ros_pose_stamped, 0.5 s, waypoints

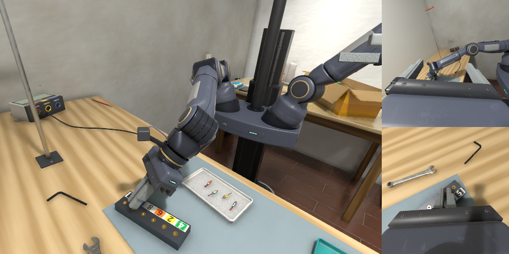R 777 -39 47, 54 -35 -76, -54 -84 0, 6. L 456 280 389, 27 -96 -7, -92 -23 -32, 110. Camera 994 225 405, -77 -46 -45, -54 84 7
right_pose: {position: {x: 0.7770, y: -0.0386, z: 0.0467}, orientation: {x: 0.901, y: -0.266, z: 0.330, w: 0.095}}
right_gripper: {position: 0.0062}
left_pose: {position: {x: 0.4563, y: 0.2797, z: 0.3886}, orientation: {x: 0.503, y: -0.531, z: 0.603, w: 0.319}}
left_gripper: {position: 0.1100}

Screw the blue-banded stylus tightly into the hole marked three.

right_pose: {position: {x: 0.7769, y: -0.0383, z: 0.0468}, orientation: {x: 0.902, y: -0.263, z: 0.329, w: 0.096}}
right_gripper: {position: 0.0142}
left_pose: {position: {x: 0.4565, y: 0.2798, z: 0.3885}, orientation: {x: 0.503, y: -0.531, z: 0.603, w: 0.319}}
